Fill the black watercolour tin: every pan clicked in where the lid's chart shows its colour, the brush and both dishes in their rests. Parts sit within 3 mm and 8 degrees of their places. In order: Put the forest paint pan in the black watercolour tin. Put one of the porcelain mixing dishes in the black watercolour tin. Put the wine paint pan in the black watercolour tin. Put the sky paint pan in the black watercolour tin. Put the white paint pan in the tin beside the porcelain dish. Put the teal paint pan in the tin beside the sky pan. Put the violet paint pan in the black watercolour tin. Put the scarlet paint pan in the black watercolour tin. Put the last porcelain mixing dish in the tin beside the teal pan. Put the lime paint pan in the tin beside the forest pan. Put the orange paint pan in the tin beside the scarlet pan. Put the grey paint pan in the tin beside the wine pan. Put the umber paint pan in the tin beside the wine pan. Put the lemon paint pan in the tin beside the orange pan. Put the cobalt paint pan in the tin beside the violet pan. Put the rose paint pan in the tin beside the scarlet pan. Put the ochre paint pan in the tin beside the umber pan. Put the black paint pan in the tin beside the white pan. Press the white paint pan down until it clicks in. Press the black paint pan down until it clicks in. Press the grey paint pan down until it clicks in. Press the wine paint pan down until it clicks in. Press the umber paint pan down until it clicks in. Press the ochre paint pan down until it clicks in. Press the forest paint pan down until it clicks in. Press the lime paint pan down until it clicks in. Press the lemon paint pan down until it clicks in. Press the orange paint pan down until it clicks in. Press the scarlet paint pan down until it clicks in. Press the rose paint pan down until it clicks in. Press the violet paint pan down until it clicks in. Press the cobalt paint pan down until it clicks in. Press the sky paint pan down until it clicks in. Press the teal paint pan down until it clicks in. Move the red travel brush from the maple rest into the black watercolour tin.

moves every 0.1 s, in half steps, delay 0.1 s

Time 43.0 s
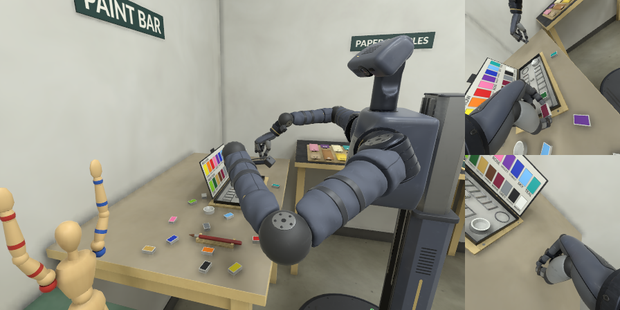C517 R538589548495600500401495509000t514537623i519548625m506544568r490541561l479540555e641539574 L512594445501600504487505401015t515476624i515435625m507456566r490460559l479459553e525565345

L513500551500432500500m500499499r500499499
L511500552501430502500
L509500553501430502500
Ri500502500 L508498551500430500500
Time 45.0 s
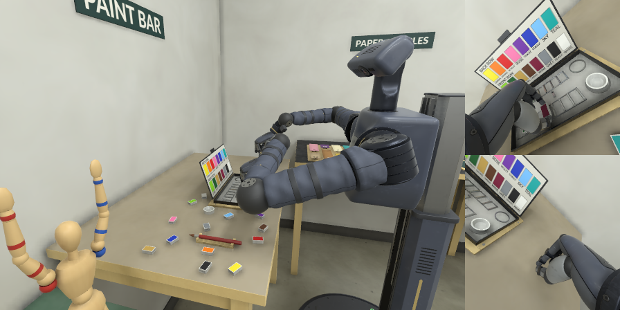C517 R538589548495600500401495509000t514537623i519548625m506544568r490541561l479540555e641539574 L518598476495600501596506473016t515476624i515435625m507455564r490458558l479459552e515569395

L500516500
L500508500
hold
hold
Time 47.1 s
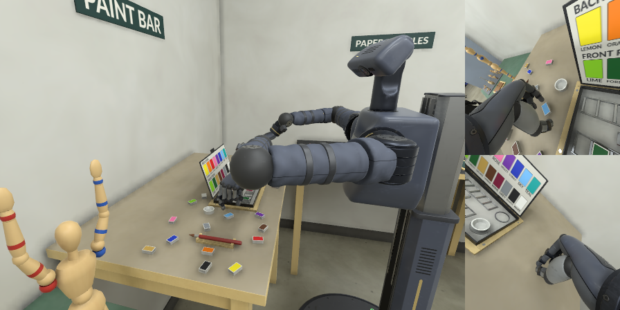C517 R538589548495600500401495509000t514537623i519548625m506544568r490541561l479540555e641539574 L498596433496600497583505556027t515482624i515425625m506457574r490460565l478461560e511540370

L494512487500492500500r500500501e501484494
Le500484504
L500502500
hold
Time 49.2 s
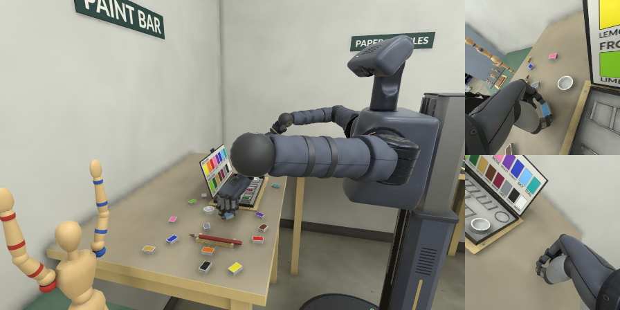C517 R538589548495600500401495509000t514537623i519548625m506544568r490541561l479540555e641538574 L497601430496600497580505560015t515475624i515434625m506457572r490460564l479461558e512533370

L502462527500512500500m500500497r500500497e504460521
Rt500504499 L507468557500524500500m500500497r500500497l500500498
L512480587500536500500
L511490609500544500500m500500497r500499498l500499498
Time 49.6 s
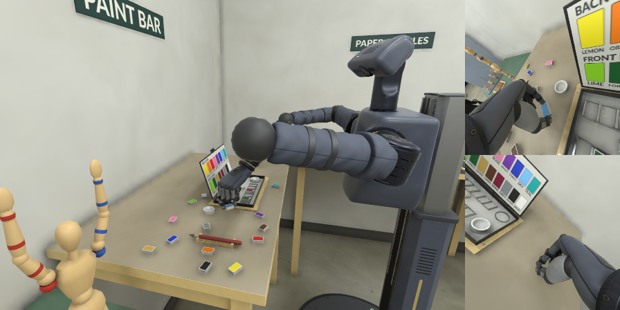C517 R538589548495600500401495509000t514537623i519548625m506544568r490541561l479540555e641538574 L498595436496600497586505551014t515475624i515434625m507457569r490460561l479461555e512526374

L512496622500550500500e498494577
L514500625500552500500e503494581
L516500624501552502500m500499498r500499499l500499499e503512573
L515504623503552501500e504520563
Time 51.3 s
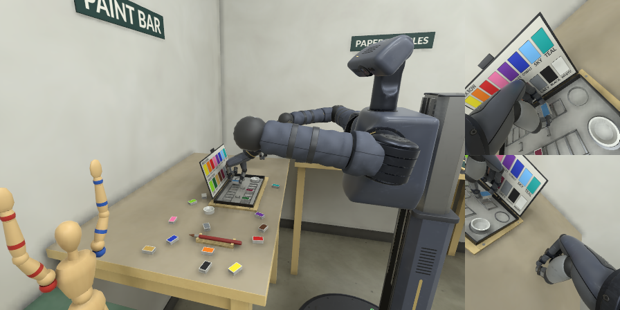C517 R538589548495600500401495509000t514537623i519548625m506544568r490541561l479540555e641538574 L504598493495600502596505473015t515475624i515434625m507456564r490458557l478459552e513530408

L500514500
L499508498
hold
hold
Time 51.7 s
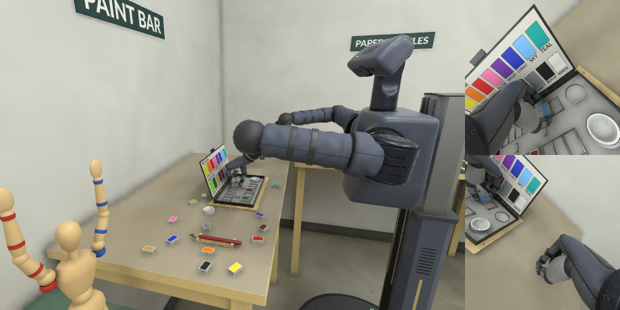C517 R538589548495600500401495509000t514537623i519549625m506544568r490541561l479540555e641538574 L504601493495600502596505471015t515475624i515434625m507456564r490458557l478459552e513532408

hold
L500500500t500496499i500504499
Lt500499500i500500501
Lt500502500i500499500
L501498497t500503500i500498500
L501488497t500504500i500496499
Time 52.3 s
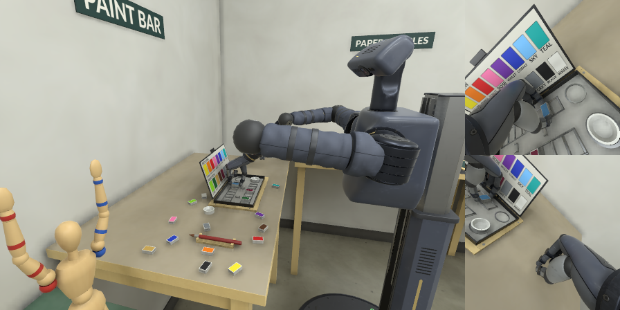C517 R538589548495600500401495509000t514537623i519549625m506544568r490541561l479540555e641538574 L504600493495600502596505471017t515476625i515433626m507456564r490458557l478459552e513532408

L499474491500502500500t500507500i500492500m500500503r500500502l500500502
L500468469503506501500t500505500m500501506l500500503
L501470445504510500500m500500506r500502506l500500503e489474429
L499480416508518497500m500500506r500501505l501502504e488482394
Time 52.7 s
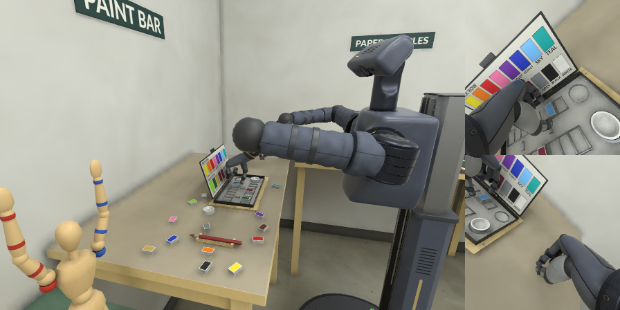C517 R538589549495600500401495509000t514537623i519549625m506544568r490541561l479540555e641538574 L504596490495600502595505469026t515482625i515425626m507456567r490458559l478459554e512530403

L495490393510522496500r500501505e492496359
L486496382511526495500m500500503r500500502l501501503e506504336
L476498381512528493500r500500502e525512332
L463498387513530490500e543518334
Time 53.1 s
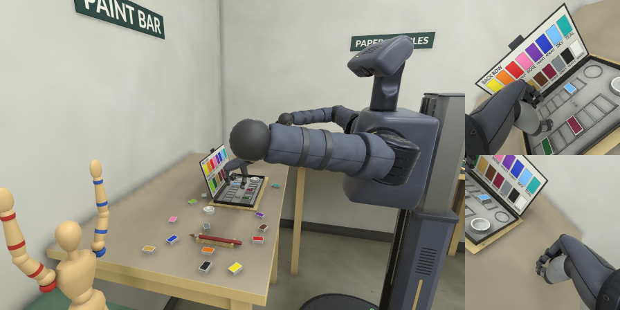C517 R538589548495600500401495509000t514538623i519549625m506544568r490541561l479540555e641538574 L503593468498599510589506455028t515483625i515424626m507456573r490460565l479461558e512528374

L452500396514532489500e556514352
L443502423514530489500e548502402
L439500451511528488500e529496452
L438500468510528489500
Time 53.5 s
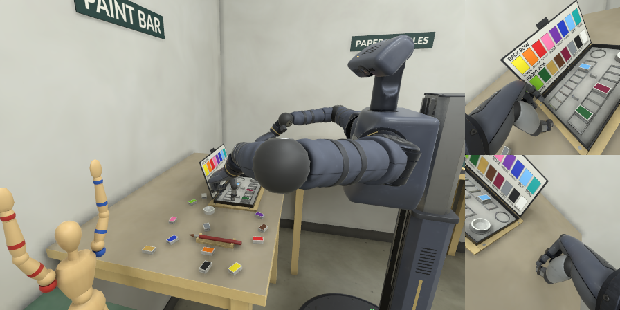C517 R538589548495600500401495509000t514538623i519549625m506544568r490541561l479540555e641538574 L493593447509598520577505436028t515483625i515424626m507456574r490460566l479461559e522530344

L433502490510530489500
L429500511510534489500e475550532
L432502523507536489500e464564555
L441506537505538490500e461554578
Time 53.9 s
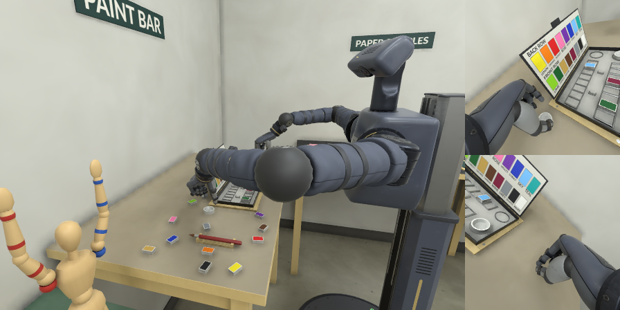C517 R538589548495600500401495509000t514538623i519549625m506544568r490541561l479540555e641538574 L479593444522595523561505421028t515483625i515424626m507456574r490460566l479461559e521536345

L448506553506538491500e459540601
L453506560505536492500
L460508558502534496500
L469514552501530497500
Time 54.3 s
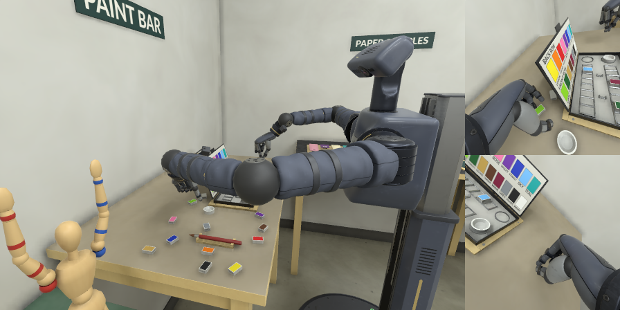C517 R538589548495600500401495509000t514538623i519549625m506544568r490541561l479540555e641539574 L467594454536591518536504407028t515483625i515424626m507456574r490460566l479461559e512546366

L479516541501522497500
L489514523
L494510506500504500500
Ri500501500
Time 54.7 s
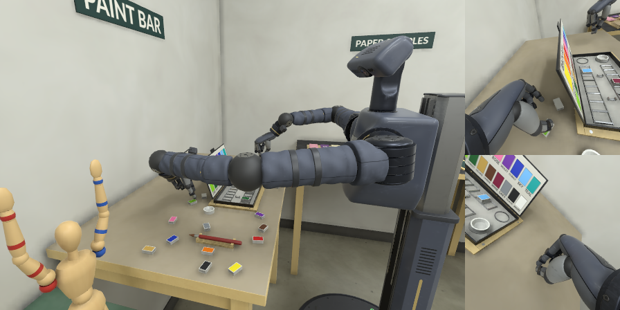C517 R538589549495600500401495509000t514538623i519549625m506544568r490541561l479540555e641539574 L463597463541590513520505402028t515483625i515424626m507456574r490460566l479461559e510550389

L499502498
hold
hold
hold
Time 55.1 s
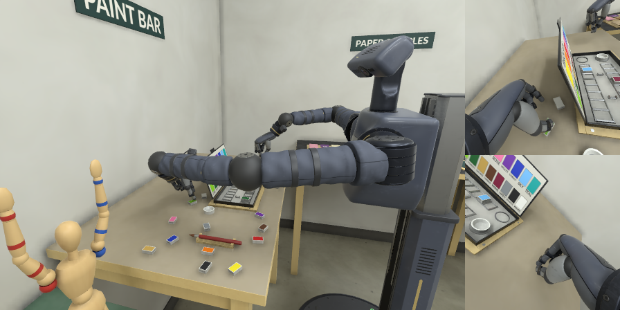C517 R538589548495600500401495509000t514538623i519548625m506544568r490541561l479540555e641539574 L463598463541590512519505402028t515483625i515424626m507456574r490460566l479461559e510550391

hold
L509500504t500498500i500502500
L521500511t501494499i501507499m500500499r500500499l500500499
L531500516t500496500i500504500m500500501r501500500l500500501
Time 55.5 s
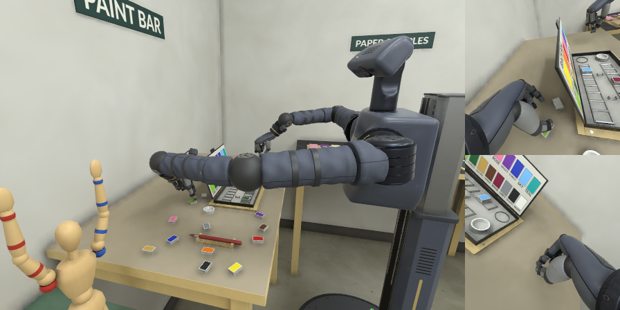C517 R538589548495600500401495509000t514538623i519548625m506544568r490541561l479540555e641539574 L464598464541590512519505402026t515482624i515425626m507456574r490460566l479461559e510550389

L538500519500498500500t500497500i500503500m499500500l501500500
L534502517t500494499i500506499m500500498r500500498l500500498
L521506511t500500501i500499500m500500501r499500500l500501500
L510512505t500501500m500500501l500500501
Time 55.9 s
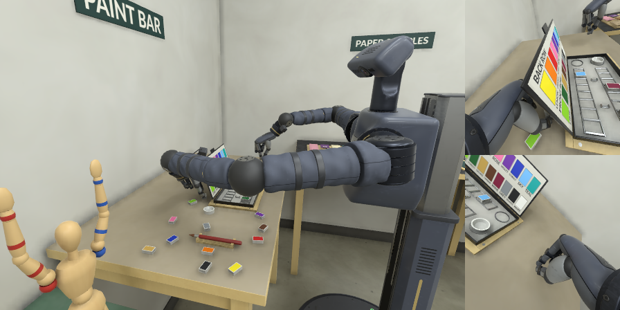C517 R538589548495600500401495509000t514538623i519548625m506544568r490541561l479540555e641539574 L471598468541590512520505402017t515476624i515432625m506456573r490460565l479461558e510550383

L504516502e502498499
L500514500t500501500r500500501e501500502
L499510498
L500506500
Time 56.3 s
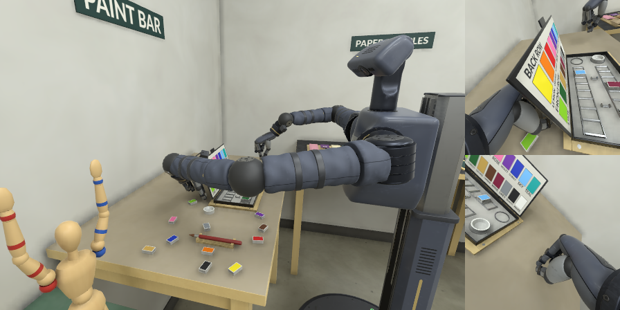C517 R538589548495600500401495509000t514538623i519548625m506544568r490541561l479540555e641538574 L472601468541590513520505402021t515478624i515428625m506456574r490460566l479461560e510551383

L500502500
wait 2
Lt500495500i500505500
hold
Lt500494500i500505500
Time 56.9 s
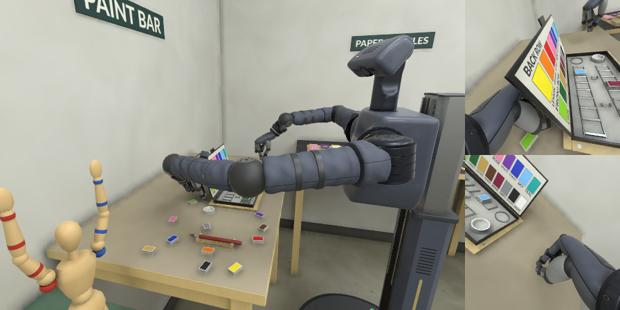C517 R538589548495600500401495509000t514538623i519548625m506544568r490541561l479540555e641538574 L472602468541590512520505402020t515478625i515429626m506456574r490460566l479461560e510551383

Lt500495500i500506500
Lt500496499i500504499r500500499
Rt500503499 Lt500493498i501507498m500500497r500500497l500500497
Lt500492498l501500497
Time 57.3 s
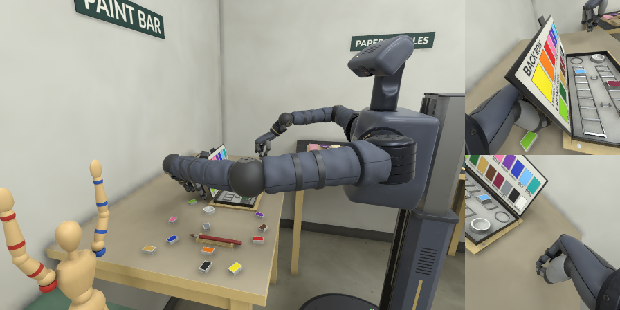C517 R538589548495600500401495509000t514538623i519548625m506544568r490541561l479540555e641538574 L472602468541590512520504402015t516475625i515433626m506456574r490460566l479461560e510551383

L500498500i501507498m500500497r500500497
L499490494500498500500t499491498i500508498m500500497r500500497l501500498
L497480483500494500500t500492499i500507499m500500497l500500498
L498474459502484499500t500494499i500505499m500500497r500499497l500500498
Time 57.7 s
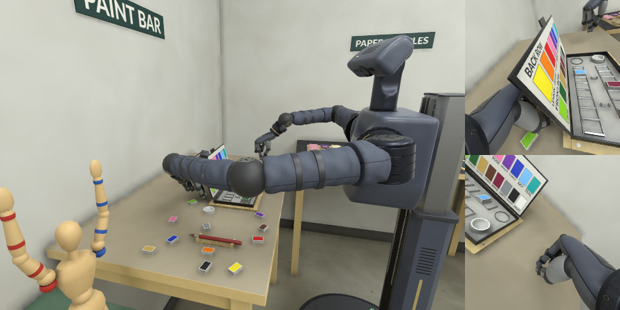C517 R538589548495600500401495509000t514537623i519548625m506544568r490541561l479540555e641538574 L472600467541590513521504402014t515474624i515433625m506456570r490460562l479461556e510551383

L502472428502470499500l500499499
L513472412502458496500e527470365
L535478412502450496500r500499500e543462358
L553488430502450496500e550464375
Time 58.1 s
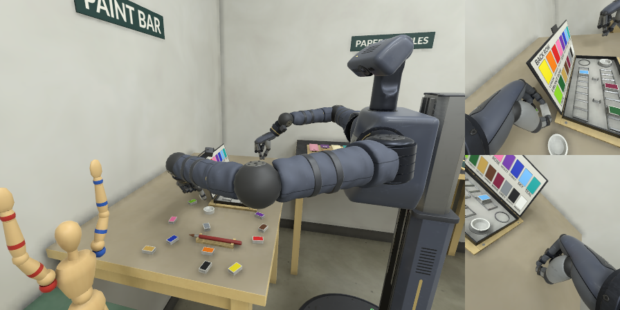C517 R538589548495600500401495509000t514537623i519548625m506544568r490541561l479540555e641538574 L473595452537590524545505411015t515474625i515433625m506456567r490459560l479460554e514546361

L561494465502458496500e543460417
L563496491501464497500e530452450
L563498499501468497500t501493499i501507499e523452469
L561500507501470497500t501492498l500500499e516468481
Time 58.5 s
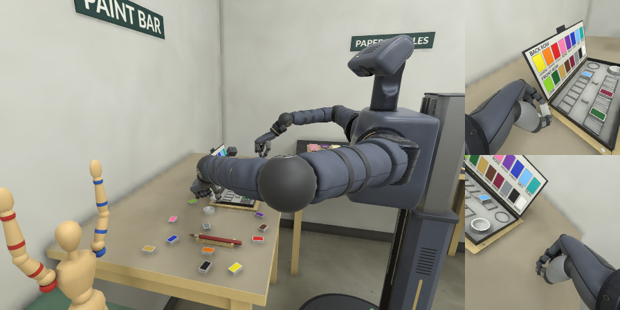C517 R538589548495600500401495509000t514537623i519548625m506544568r490541561l479540555e641538574 L486593445529589536571505430014t515474625i515433625m506456567r490459560l479460555e523537341

L560500521501474497500i501508498m500500499r500500499e504498495
L559500531500476500500m500500498r500499498l500499498e497524499
L557502535500476500500e490540514
L564500557498472501500m500499498e469538545
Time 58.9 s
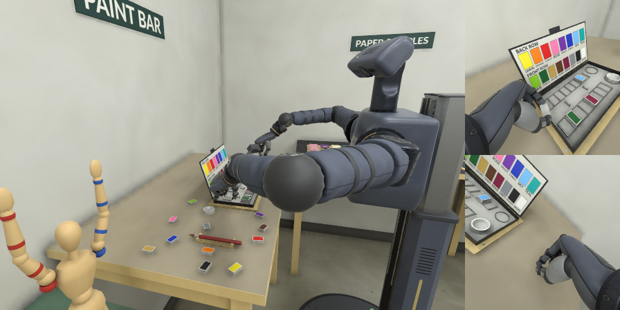C517 R538589548495600500401495509000t514537623i519548625m506544568r490541561l479540555e641539574 L499594450522588541583505445014t515474624i515433625m506456566r490458559l478459553e525535339

L573498580498470501500r500500499e450528585
L569498596498472501500e442520619
Re498506501 L561502606498476501500e448518643
L550504608496480500500e460514652
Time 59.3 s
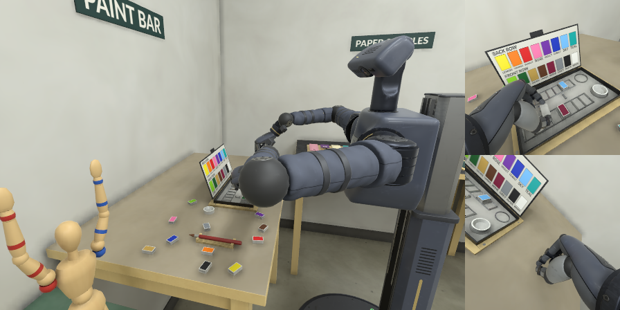C517 R538589548495600500401495509000t514537623i519548625m506544568r490541561l479540555e641539574 L514593468512589544593505463015t515474624i515433625m506455565r490458558l478459552e516542355

L541506604496482500500i501507499e477512649
L530508587498488501500t500493499i501506499e492508620
L520512566498492501500t500494499i501505499m500501502r500500501l501501501e502508591
L510512539t500495499r500500502
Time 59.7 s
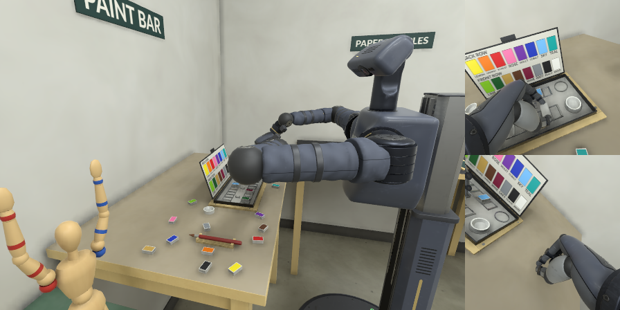C517 R538589548495600500401495509000t514537623i519548625m506544568r490541561l479540555e641539574 L522595490507590543596505474015t515474625i515433626m506455565r490458558l478459552e510545386

L502510515m500501502l500501502
L499504503500500500500m500500502r500501501
hold
L500500500
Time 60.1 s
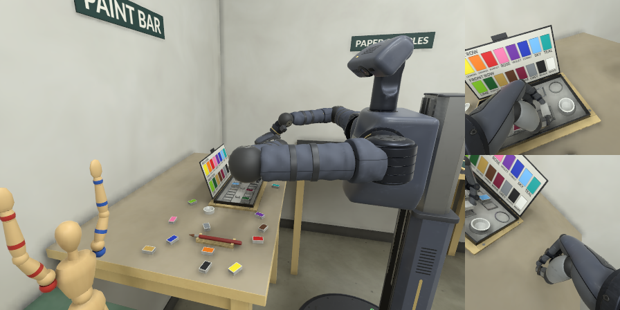C517 R538589548495600500401495509000t514537623i519548625m506544568r490541561l479540555e641539574 L523597493506591542597505475014t515474625i515433626m507456567r490459560l478460554e510546393

hold
hold
hold
L502508499500494500500
L503516501500492500500
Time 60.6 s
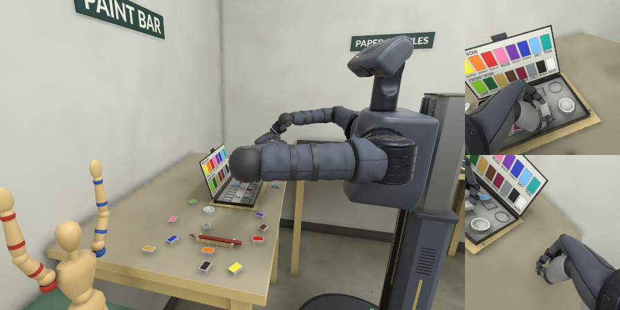C517 R538589548495600500401495509000t514537623i519548625m506544568r490541561l479540555e641539574 L522597493506591542597505475015t515474625i515433626m507456568r490459560l478460554e510546393

L503518501500494500500
L500516500
hold
hold
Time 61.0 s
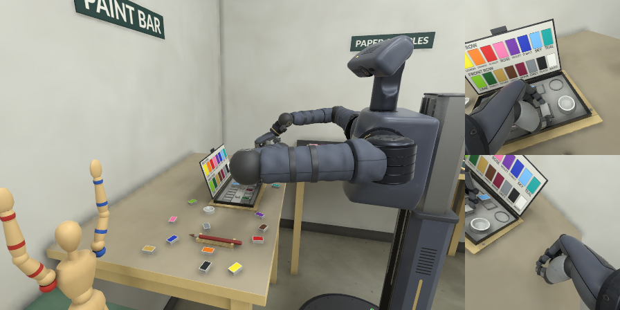C517 R538589548495600500401495509000t514537623i519548625m506544568r490541561l479540555e641539574 L523600493505590542598505480015t515474625i515433626m507456568r490459560l478460554e511549395

hold
Lt500496499i500504499
L500500500t500499500i500501500
Lt500501500i500499500
L500498500t500502500i500498500
L502488499t500503500i500497500
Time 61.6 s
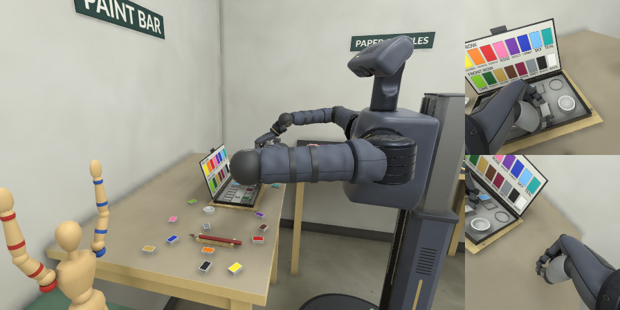C517 R538589548495600500401495509000t514537623i519548625m506544568r490541561l479540555e641539574 L523600493505591542598505480016t515475625i515432626m507456568r490459560l478460554e511549395

L504476500498502501500t500504500i500496500
L518468498490508504500t500506500i500494500m500500502r500500502l500500502e499466510
L534468498484514505500i500495500m500500505r500502503e502454527
Rt501504499 L551480499475520509500r500502503
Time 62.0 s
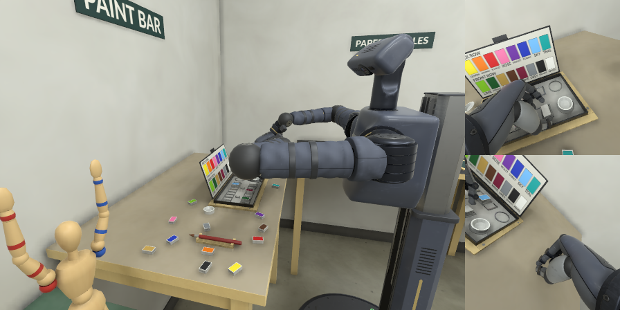C517 R538589548495600500401495509000t514537623i519549625m506544568r490541561l479540555e641538574 L525595493505592538597505475024t515480625i515426626m506456569r490459561l478460556e510545396

L564492498469524510500m500500504r500501503l500500502
L569498497468526513500
L568506496469526515500r500499503l501501503
L556512496472522512500e519478557
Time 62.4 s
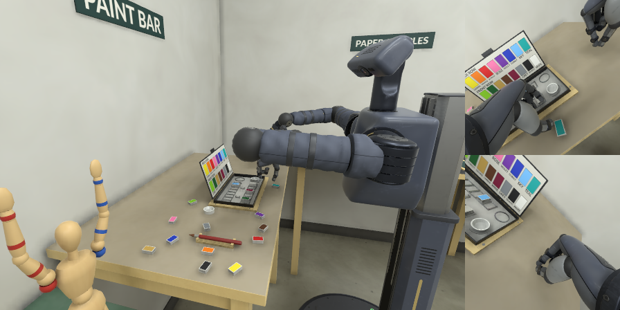C517 R538589548495600500401495509000t514538623i519549625m506544568r490541561l479540555e641539574 L539594492501599515590506457027t515482625i515424626m507456574r490461564l478460558e513537407

L541516498480516510500e520482547
L523516500490508506500e513492529
Re500496500 L509512499e505506511
L502504499
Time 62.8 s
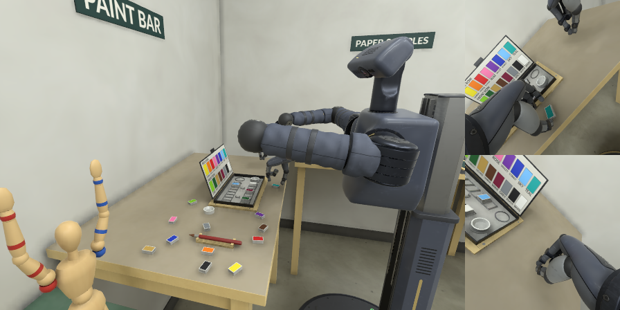C517 R538589548495600500401495509000t514538623i519549625m506544568r490541561l479540555e641540574 L547597491495600503585505447027t515482625i515424626m507456574r490460566l479461560e516534417

hold
L500502500
hold
hold
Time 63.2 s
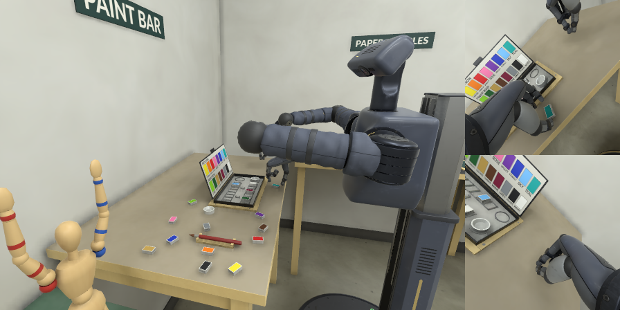C517 R538589548495600500401495509000t514538623i519549625m506544568r490541561l479540555e641538574 L547598491496600503585505448027t515482625i515424626m506456574r490460566l479461560e516534418

hold
L501508497500502500500t500495500i500505500
L502518499i500506500
L500520500t500495500i500506500
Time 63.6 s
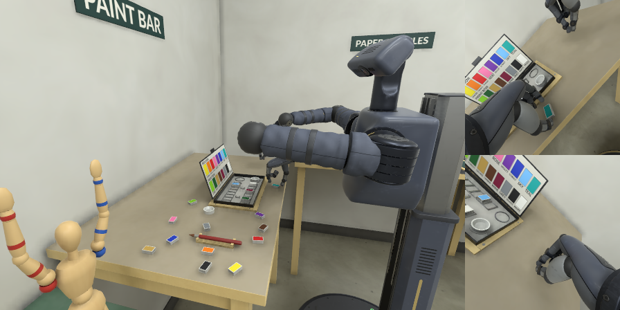C517 R538589548495600500401495509000t514538623i519549625m506544568r490541561l479540555e641538574 L547599490496600503585505447023t515480625i515427626m507456574r490460566l479461560e516535418

L500514500t500495500i500506500
L500508500t500495500i500506500
Lt500495500i500506500
Lt500498499i500503499
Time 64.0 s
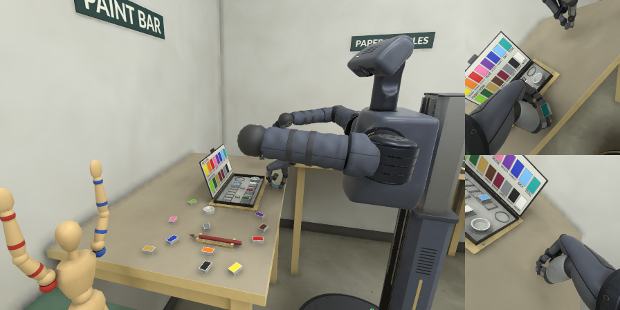C517 R538589548495600500401495509000t514538623i519549625m506544568r490541561l479540555e641538574 L547602491496600503585505447016t515476625i515433626m507456574r490460566l479461560e516537418

Lt500494498i501507498m500500499r500500498l500500499
L500500500t500492498i501508498m500500497r500500497l500500497
L500494500l501500497
L497486499m500500497r500500497
L489472502500498500500m500500497r500500497l501499497
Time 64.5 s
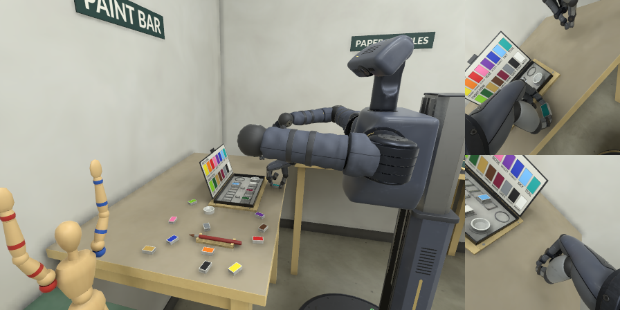C517 R538589548495600500401495509000t514538623i519549625m506544568r490541561l479540555e641538574 L547601491496600503585505447015t515475624i515434626m507456572r491460564l479461557e516537418

Ri499500499 L477462505500496500500t501492499m500500497
L451468509500490500500m500500497r500500497l500500498e497474483
L426480513500484500500m500500497l500500498
Ri500501500 L407490518500482500500
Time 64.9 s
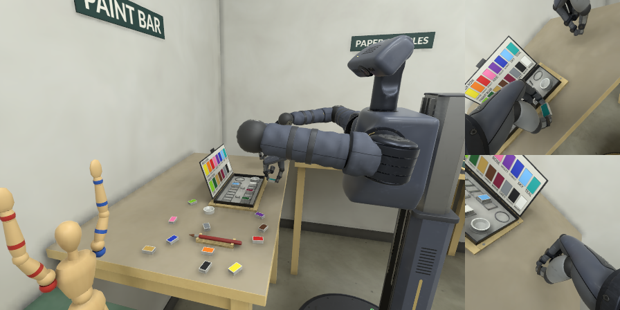C517 R538589548495600500401495509000t514538623i518549625m506544568r490541561l479540555e641539574 L541595492496600503587505450015t515475625i515434626m507456568r491460560l479460554e516532415

L398498521500480500500m500500497r499499499l500499499
Rt500503499 L396502522500480500500e497508495
Ri500502500 L401504519501480502500e499504498
L420510515501484502500r500499499l500499499e501506506
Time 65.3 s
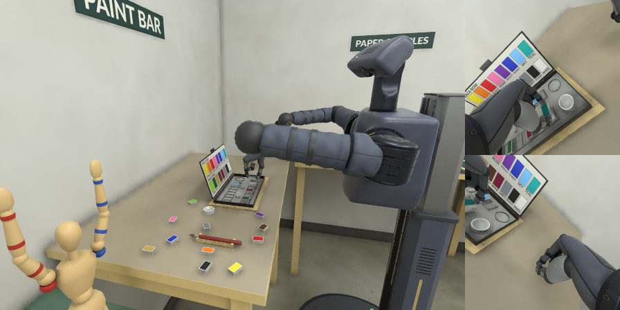C517 R538589548495600500401495509000t514538623i518548625m506544568r490541561l479540555e641538574 L519594496496600501593504464015t515475625i515434626m507456564r490460559l479460553e514533412

L441514511501488502500
Ri500502500 L466512507501492502500
Ri500502500 L488510503
Ri500502500
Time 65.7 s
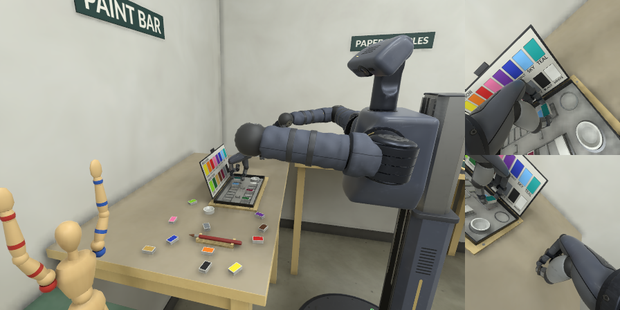C517 R538589548495600500401495509000t514537623i518548625m506544568r490541561l479540555e641538574 L506596499495600501596505473015t515475625i515434626m507456564r490459558l478459552e514535413

Ri500502500
Ri500502500
Ri500502500
Ri500502500
Ri500502500
Ri500502500 L500502500
Ri500502500 L500508500
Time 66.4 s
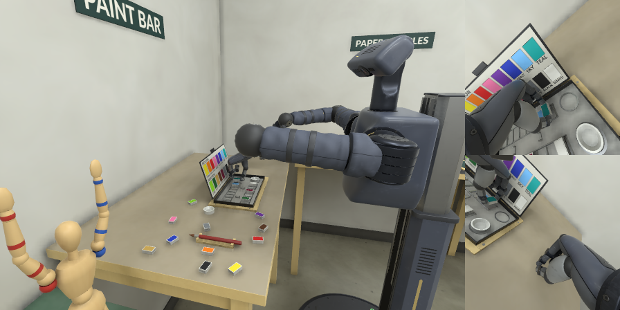C517 R538589548495600500401495509000t514537623i518548625m506544568r490541561l479540555e641538574 L505597499495600501596505473015t515475625i515434626m507456564r490459558l478459552e514535413

Ri500502500 L501516502
Ri500502500 L501518502
Ri500502500 L502516499
Ri500502500
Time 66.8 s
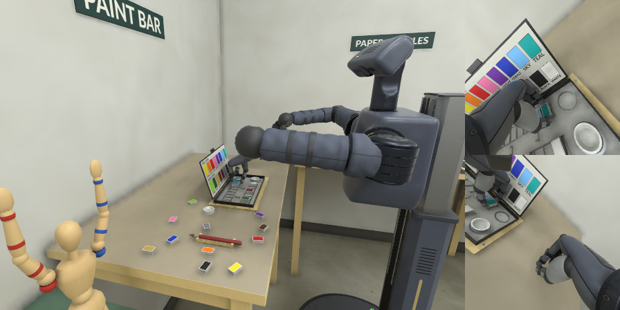C517 R538589548495600500401495509000t514537623i518548625m506544568r490541561l479540555e641538574 L505600499495600501596505473015t515475625i515434626m507456564r490459558l478459552e515537413

Ri500502500 L499502498
Ri500502500
Ri500502500
Ri500502500 L500502500
Ri500502500
Ri500502500 Lt500496499i500504499
Ri500502500 L500500500t500501500i500501500
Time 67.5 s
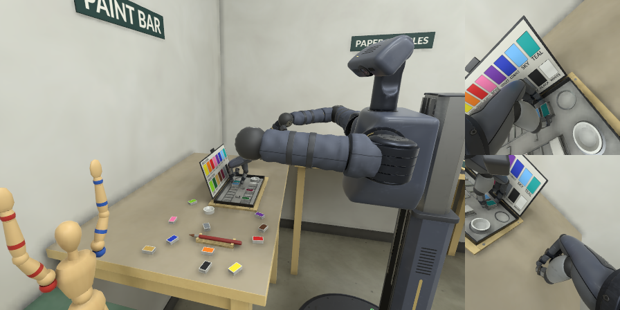C517 R538589548495600500401495509000t514537623i519548625m506544568r490541561l479540555e641538574 L505600499495600501596506473015t515475625i515434626m507456564r490459558l478459552e514538413

Ri500502500 Lt500502500i500499500
Ri500502500 Lt500503500i500497500
Ri500502500 L502492499t500503500i500496500
Ri500502500 L501480497500502500500t500504500i500494500m500500503r500500502l500501502
Ri500502500 L502470487500510500500t500502500m500500506l500502503
Ri500502500 L506470472498522501500i500498500m500500506r500501506l501502503
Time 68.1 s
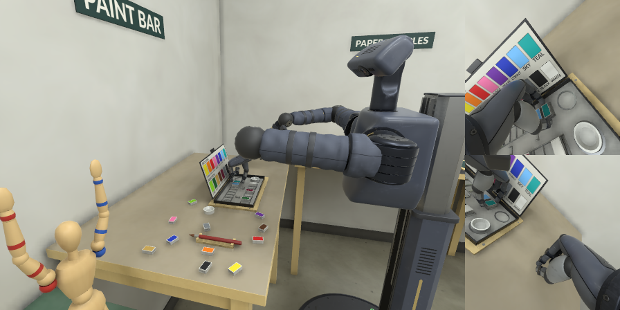C517 R538589548495600500401495509000t514537623i519548625m506544568r490541561l479540555e641538574 L505598499495600501596505473022t515479625i515429626m507456565r490459558l478459552e514537413

Ri500502500 L512476455497538502500m499500506l501502503e484474432
Ri500502500 L516486438496552500500t500499500r500501504l501501503e482478407
Ri500502500 L518496427496560500500r500500502l500500502e485488389
Ri500502500 L518500423497562502500m500500502r500500502l500500502e493490382
